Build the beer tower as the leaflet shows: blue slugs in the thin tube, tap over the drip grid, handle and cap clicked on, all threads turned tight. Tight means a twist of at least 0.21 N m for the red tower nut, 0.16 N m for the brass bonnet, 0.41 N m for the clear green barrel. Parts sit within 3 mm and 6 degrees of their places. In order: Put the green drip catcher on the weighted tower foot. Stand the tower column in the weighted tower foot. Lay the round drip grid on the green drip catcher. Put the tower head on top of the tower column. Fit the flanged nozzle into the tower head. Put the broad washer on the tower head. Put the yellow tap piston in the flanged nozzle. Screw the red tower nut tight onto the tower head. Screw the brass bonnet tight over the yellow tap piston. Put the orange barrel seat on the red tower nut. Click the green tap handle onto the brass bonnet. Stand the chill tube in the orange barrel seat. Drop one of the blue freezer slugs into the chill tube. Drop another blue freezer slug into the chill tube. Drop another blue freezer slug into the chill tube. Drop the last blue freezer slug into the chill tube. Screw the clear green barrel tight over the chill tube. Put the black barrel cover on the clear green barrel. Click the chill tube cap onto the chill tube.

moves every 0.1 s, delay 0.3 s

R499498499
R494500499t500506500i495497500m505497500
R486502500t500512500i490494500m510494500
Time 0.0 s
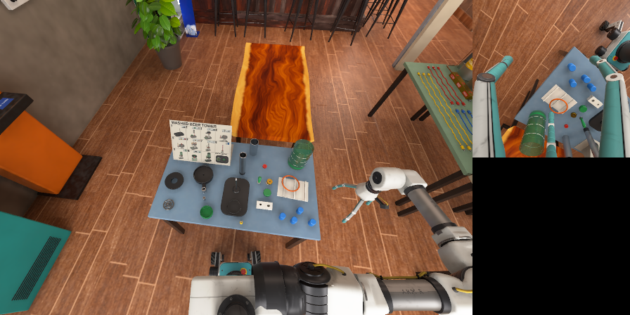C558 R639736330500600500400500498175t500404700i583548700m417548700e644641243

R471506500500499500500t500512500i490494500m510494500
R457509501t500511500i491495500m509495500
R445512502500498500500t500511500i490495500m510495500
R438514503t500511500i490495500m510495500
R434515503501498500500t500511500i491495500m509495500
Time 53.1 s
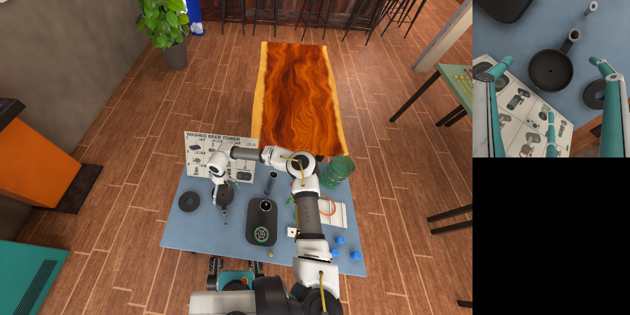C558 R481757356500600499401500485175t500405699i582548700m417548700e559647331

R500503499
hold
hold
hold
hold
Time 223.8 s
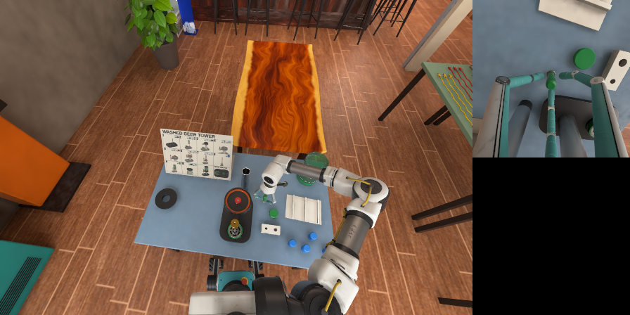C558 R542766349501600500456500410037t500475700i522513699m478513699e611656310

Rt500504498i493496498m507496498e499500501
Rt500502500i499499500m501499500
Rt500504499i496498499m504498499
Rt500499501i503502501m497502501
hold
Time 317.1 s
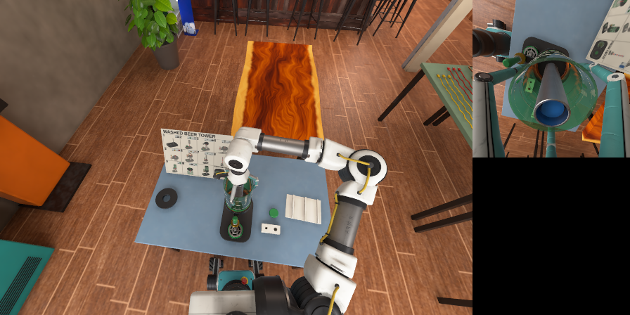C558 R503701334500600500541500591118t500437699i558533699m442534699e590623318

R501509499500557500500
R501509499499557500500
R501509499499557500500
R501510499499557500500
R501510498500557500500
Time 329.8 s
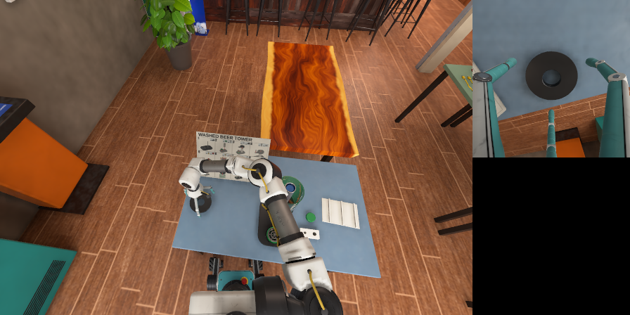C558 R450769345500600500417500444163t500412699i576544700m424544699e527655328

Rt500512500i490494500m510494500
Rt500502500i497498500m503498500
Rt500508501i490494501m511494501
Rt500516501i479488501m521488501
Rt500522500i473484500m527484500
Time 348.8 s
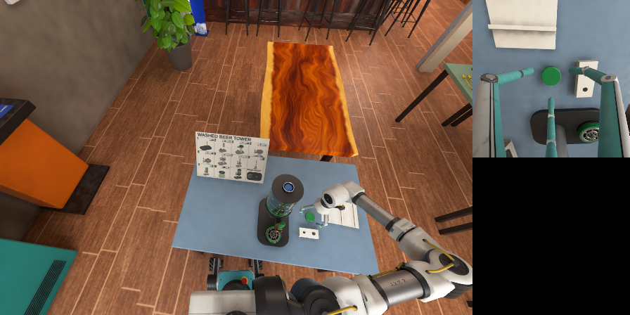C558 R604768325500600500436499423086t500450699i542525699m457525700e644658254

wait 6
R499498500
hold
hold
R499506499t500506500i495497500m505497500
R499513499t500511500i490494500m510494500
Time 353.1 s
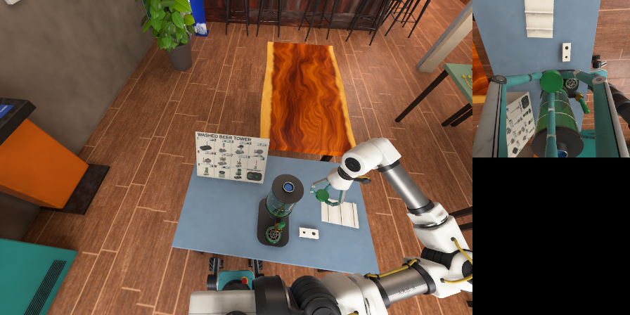C558 R591692326500600500436500423046t500472698i525515699m474515699e643647258

R478471500
R474477500
R468481501
R461485502
R456487502
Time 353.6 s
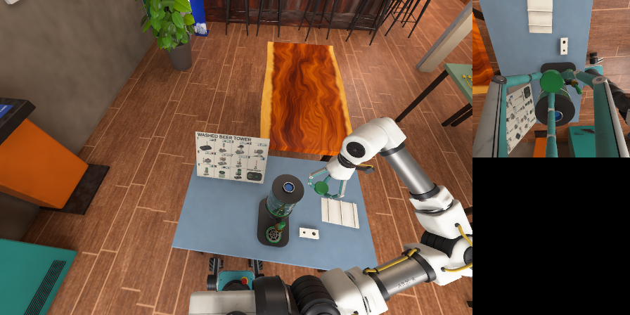C558 R583675326500600500436500423046t500472698i525515699m474515699e639637266

R454491502e483482524
R455495502e483483522
R461500502e485486518
R468504501
R477509500
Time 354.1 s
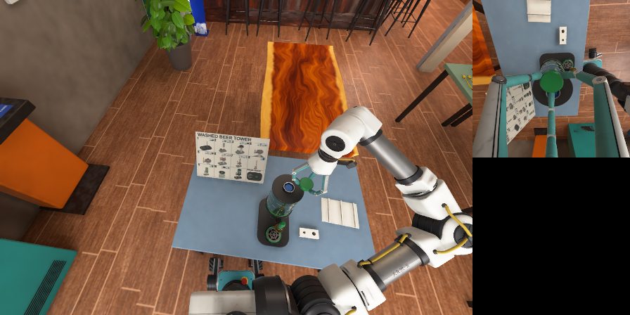C558 R565668327500600500436500423046t500472698i525515699m474515699e632629277

R485512499
R492509499
hold
R498500499
hold
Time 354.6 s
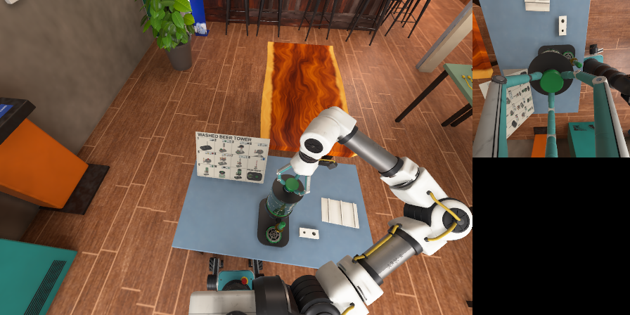C558 R555671328500600500436500423046t500472698i525515699m474515699e627624285

Rt500517496m524484491
hold
hold
hold
hold
R500500498501500502500
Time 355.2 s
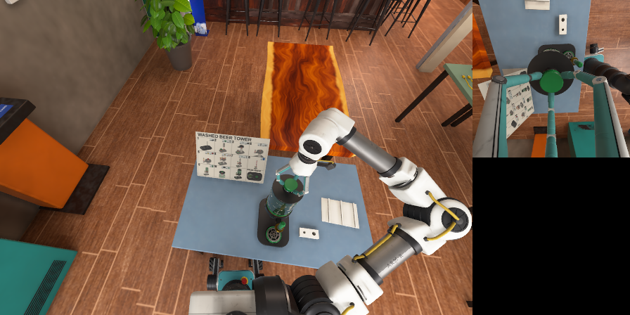C558 R554673328500600500436500423046t500471699i525515699m474515699e627625285

R502501497504500506500
R505503496506500509500
R506504495508500512500
R504505496507500512500i477485492m524486491
R502506497505500509500
R499505499
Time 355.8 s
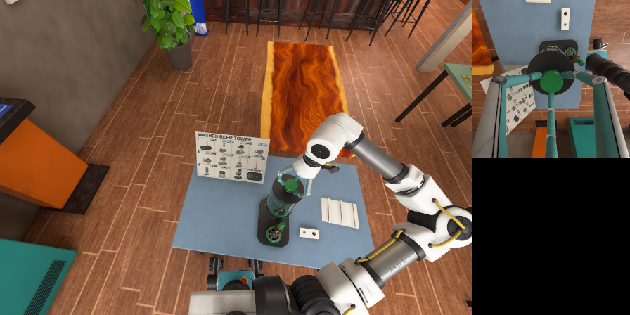C558 R555674328492600505436499423046t500471699i525515699m474514699e630628281

hold
R496501500
R496500500499500498500
R496500500498500497500
R495500501496500493500
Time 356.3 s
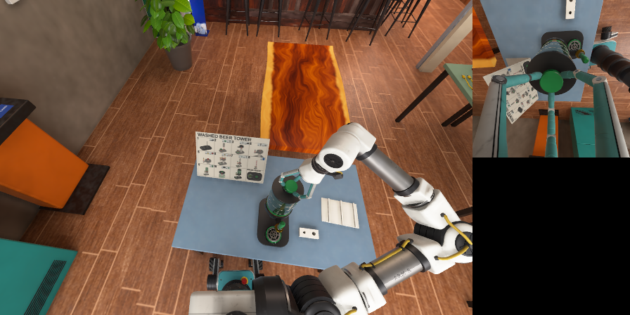C558 R555676328483598510436497423045t500471699i526514699m475515699e636634274

R494501501495500490500
R494502502493500488500
R494503502493500488500i476487492m523485492
R497504501
R498505499
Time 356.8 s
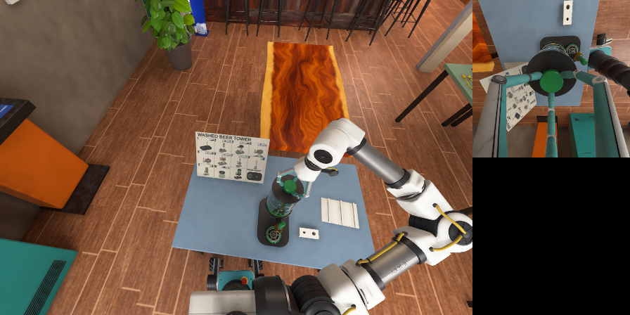C558 R554677328489599506436498423045t500471699i526514699m475515699e632631279

R500505498500500499500
R500505498
hold
R499499499
hold
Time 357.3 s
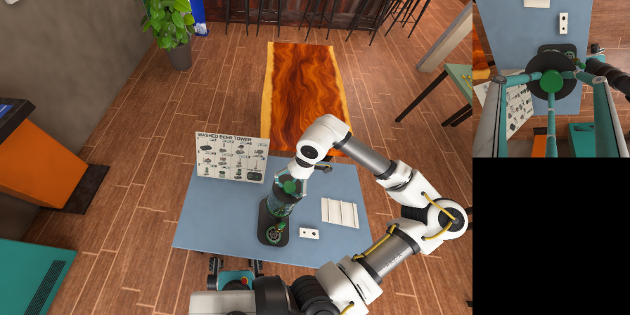C558 R554679328500600500436500423045t500471699i525514699m474514699e628628286

hold
hold
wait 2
R499501499
R499502499
R499503499
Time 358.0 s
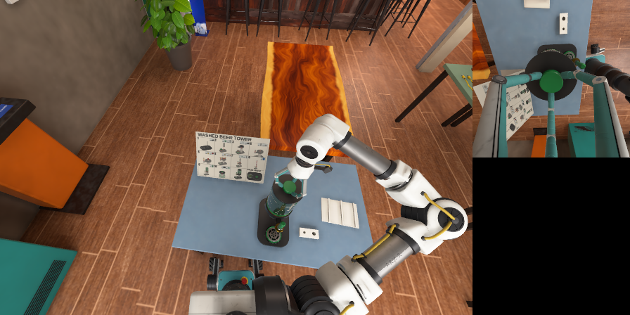C558 R554679328500600500436500423045t500471699i525514699m474514699e628628286

R499504499
R499505499
R499506499
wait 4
R499502499
R499499499
R499497499
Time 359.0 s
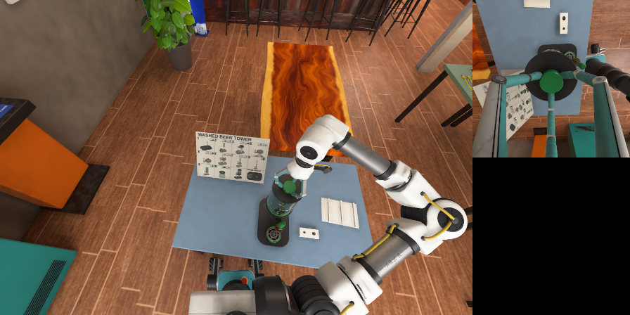C558 R554679329500600500436500423045t500471699i525514699m474514699e628628286

R499495499
hold
hold
hold
hold
hold
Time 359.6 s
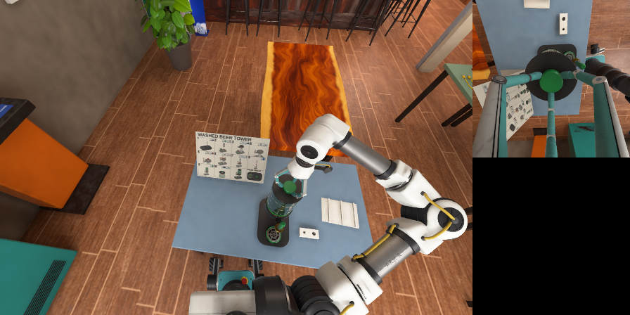C558 R554679328500600500436500423045t500471699i525514699m474514699e628628285

R498496499t500514497i483489495m518489495
Rt500505499i494496499m506496499
R499496499t500499500i501500500m499500500
R499496499t500499500i501501500m499500500
R499495499t500498500i501501500m499501500
R499492499t500498500i502501500m499501500
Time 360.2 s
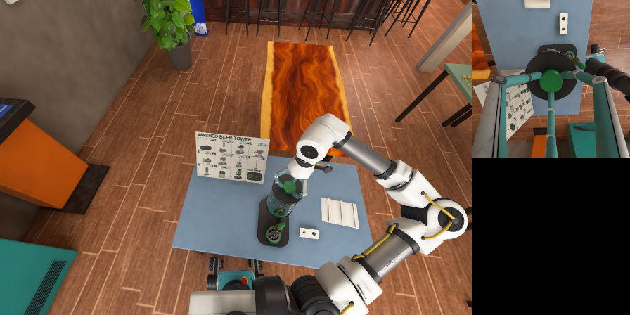C558 R554678328500600500436500423046t500471699i525515699m474514699e627628285

R499486499t500494500i505503500m495503500
R499478498t500491500i508505500m492505500
R499469498i507504500
R499463497
R498466492m499501500
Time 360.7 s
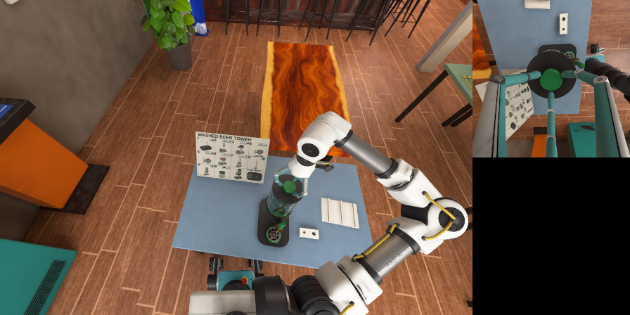C558 R554676328500600500436500423052t500467699i528516699m472516700e627627286

R497475483
R495485468e506495487
R493491454e510497482
R491494442e511498480
R490494438e511499480
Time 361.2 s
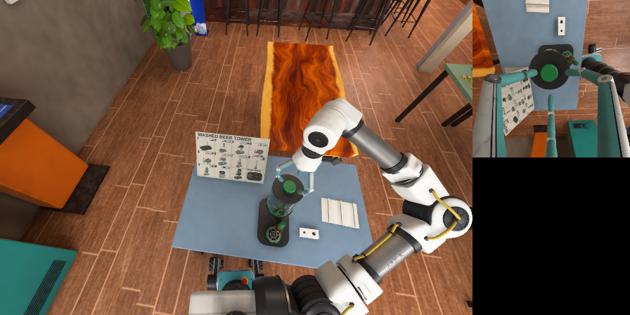C558 R554663326500600500436500423069t500459699i535520699m464520700e625622286

R491495442
R492496450
R494497462
R495497473
R497498484
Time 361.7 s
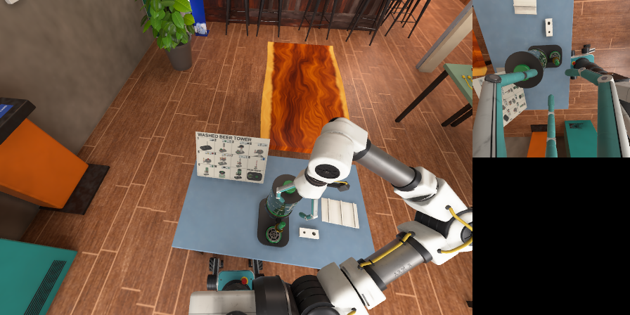C558 R551659303500600501436501423069t500459699i535520699m464520700e629620278

R497498490
hold
hold
hold
hold
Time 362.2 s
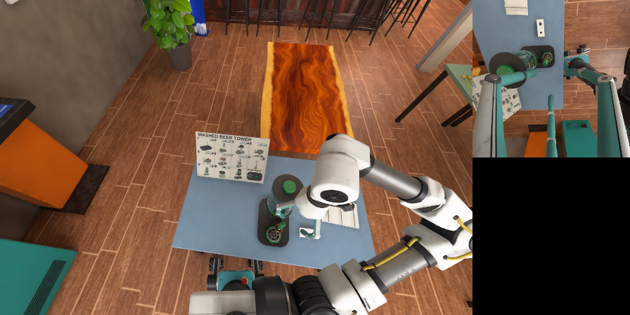C558 R549659292500600500436500423069t500459699i535520699m464520700e629619276

hold
hold
hold
hold
hold
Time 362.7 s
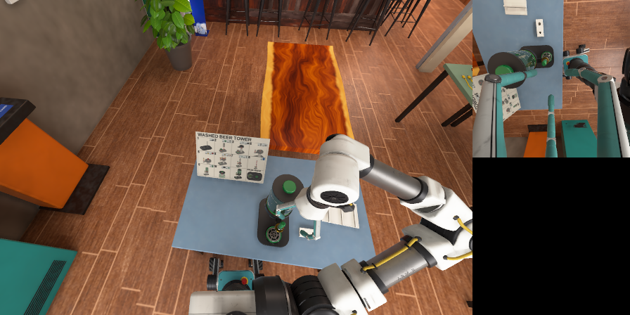C558 R549659291500600500436500423069t500459699i535520699m464520700e629619276

hold
hold
R498499498
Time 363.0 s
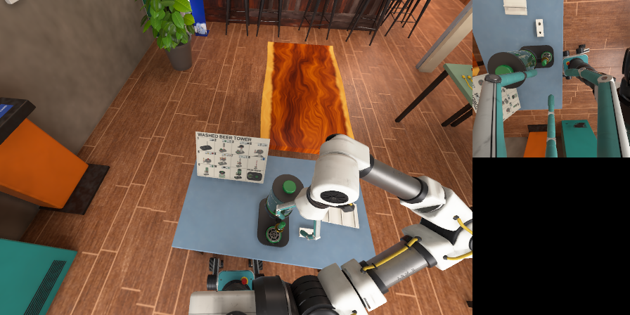C558 R549659291500600500436500423069t500459699i535520699m464520700e629619276

hold
hold
hold
hold
hold
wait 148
done
